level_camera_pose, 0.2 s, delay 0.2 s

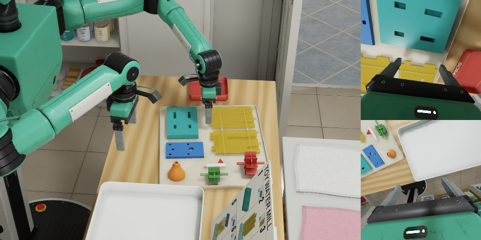R -156 1029 1285, 0 100 0, -20 0 -98, 110. L 86 1291 1735, 0 100 1, -3 -1 100, 104. Base. Camera 2187, -1 61 79, 100 1 0
R461757571500600500480500402110 L522823684500600501497499600104 B500500500

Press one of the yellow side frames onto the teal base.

L522829684500600501497499600104
